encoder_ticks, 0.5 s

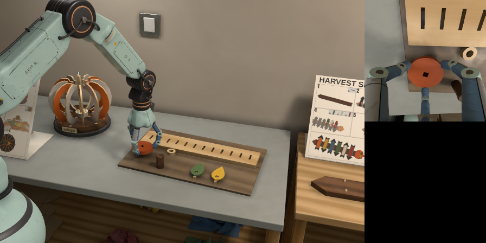R joints 25 47 89 4 39 95, 501 -240 44, 1 0 -100, -54 -84 0, 69, tips 0 -42 147, 37 22 146, -37 21 146. Torso joints 307. Base. Camera -774 -700 831, 86 22 -45, 26 -97 3
2332,2580,3059,2093,2494,3129,69,0,-42,147,37,22,146,-37,21,146,307,0,0,2048

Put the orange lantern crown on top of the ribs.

2309,2540,3060,2087,2532,3142,54,0,-26,143,17,10,141,-17,10,141,307,0,0,2048
